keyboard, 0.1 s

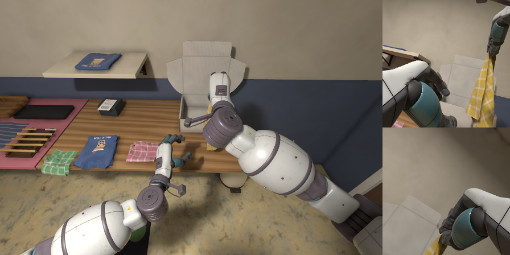R 98 345 581, 13 57 81, 9 -82 56, 0, tips 20 48 154, 30 63 155, 6 60 154. L -29 541 459, 55 44 71, 45 56 -70, 46, tips 22 -25 153, 30 -92 154, 6 -92 154. Base. Head 0 43. Camera 1504, 0 68 73, 100 0 0

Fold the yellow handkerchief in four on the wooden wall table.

L> d6 f1 w1 k2 q2 l2 x4 thumb 0 -4 -1 index 0 3 -1 middle 0 1 0
